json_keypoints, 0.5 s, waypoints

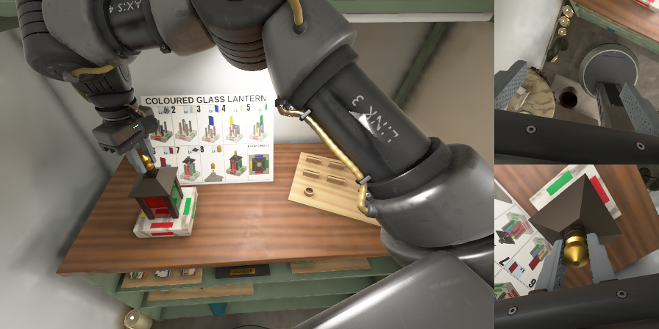R 531 68 220, -1 0 -100, -75 66 0, 25. L 298 271 407, 16 7 -98, -13 -99 -9, 110. Base. Head -21 44. Camera 127 -30 540, 67 -26 -69, -37 -93 0
{"right": {"points": [531.5, 68.7, 340.3, 547.7, 53.2, 220.3, 513.8, 83.2, 220.4]}, "left": {"points": [278.6, 263.3, 525.3, 289.2, 207.2, 401.4, 306.3, 335.5, 412.9]}, "base": [0.0, 0.0, 0.000], "head": [-0.374, 0.763]}

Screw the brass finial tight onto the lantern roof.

{"right": {"points": [531.1, 68.7, 339.3, 535.2, 47.8, 219.3, 526.0, 89.5, 219.3]}, "left": {"points": [279.1, 263.9, 525.4, 289.2, 207.3, 401.6, 306.7, 335.6, 412.6]}, "base": [0.0, 0.0, 0.001], "head": [-0.372, 0.763]}
